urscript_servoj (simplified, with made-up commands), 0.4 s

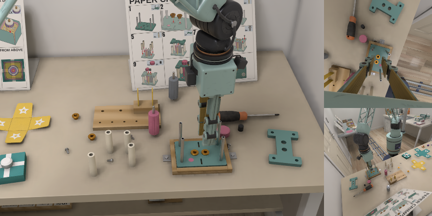R joints 53 41 94 0 44 29, 522 -663 93, 0 0 -100, -99 -13 0, 30. Torso joints 46. Base. Camera -322 -510 869, 77 -3 -63, -5 -100 0
servoj([0.9326, 0.7177, 1.6436, -0.0005, 0.7755, 0.5062])
rq_move(211)
set_torso([0.046])
set_base([0.000, 0.000, 0.0000])

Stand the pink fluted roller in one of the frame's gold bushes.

servoj([0.8801, 0.6464, 1.6308, 0.0014, 0.8683, 0.5575])
rq_move(194)
set_base([0.000, 0.000, 0.0002])
